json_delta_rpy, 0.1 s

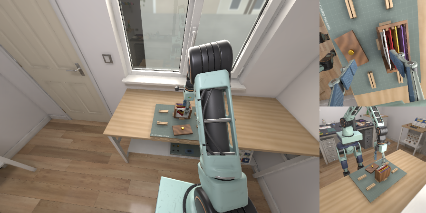R 578 70 181, 0 0 -100, 99 12 0, 85. Base. Camera 0 151 767, 69 14 -71, 19 -98 0

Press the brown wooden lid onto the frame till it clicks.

{"arm": {"position": {"x": -21.3, "y": -2.5, "z": -8.6}, "rotation": {"roll": 0.0, "pitch": -0.1, "yaw": 1.5}}}
